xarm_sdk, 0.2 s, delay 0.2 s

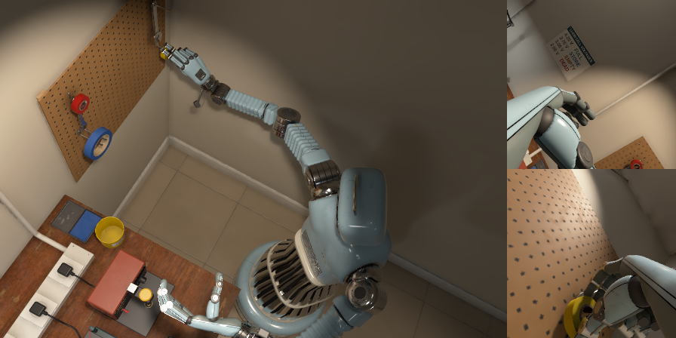R 373 -829 272, 47 -87 -15, 42 7 91, 63, tips 17 50 129, 26 130 127, 7 130 127, -10 64 58, -22 63 51. L 544 27 520, -17 -98 9, -98 18 6, 108, tips 16 -23 126, 25 -155 127, 7 -155 127, -11 -156 122, -28 -156 103. Camera 655 203 1637, -29 -34 -90, -93 32 18
right.set_servo_cartesian([372.6, -829.2, 272.1, 99.5, 23.3, 32.1])
right.set_gripper_position(495)
right.move_thumb(16.7, 50.5, 128.6)
right.move_index(26.1, 129.6, 127.5)
right.move_middle(7.1, 130.2, 127.5)
right.move_ring(-10.0, 64.4, 57.6)
right.move_little(-22.1, 62.9, 50.8)
left.set_servo_cartesian([543.8, 27.2, 520.1, 36.5, -83.9, 43.5])
left.set_gripper_position(850)
left.move_thumb(16.1, -22.9, 126.4)
left.move_index(24.9, -155.3, 127.3)
left.move_middle(6.5, -155.1, 127.3)
left.move_ring(-11.4, -155.8, 122.5)
left.move_little(-28.0, -155.7, 103.1)

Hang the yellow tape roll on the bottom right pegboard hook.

right.set_servo_cartesian([357.0, -812.8, 271.9, 99.5, 23.3, 32.1])
right.set_gripper_position(610)
right.move_thumb(16.1, 39.8, 127.5)
right.move_index(26.1, 138.6, 127.6)
right.move_middle(7.1, 138.3, 127.5)
right.move_ring(-8.8, 63.1, 67.7)
right.move_little(-20.6, 60.9, 60.2)
left.set_servo_cartesian([543.9, 27.5, 520.1, 36.3, -83.9, 43.7])
